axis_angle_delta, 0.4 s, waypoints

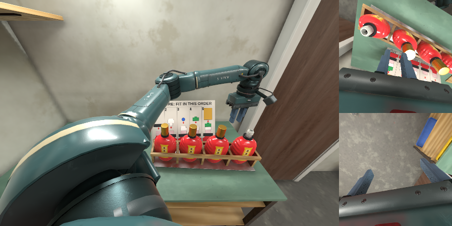R 377 -299 344, 0 0 -100, 0 100 0, 110. L 551 248 298, 1 0 -100, -92 39 -1, 25. Base. Head 56 32. Camera 80 74 592, 47 70 -54, 83 -56 0

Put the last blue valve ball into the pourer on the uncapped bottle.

right position: 0.0 0.0 0.0; rotation: -0.81 -0.58 0.00 0.1
left position: -8.4 6.1 0.7; rotation: -0.07 0.10 0.99 4.6
base: 0.0 0.0 0.0
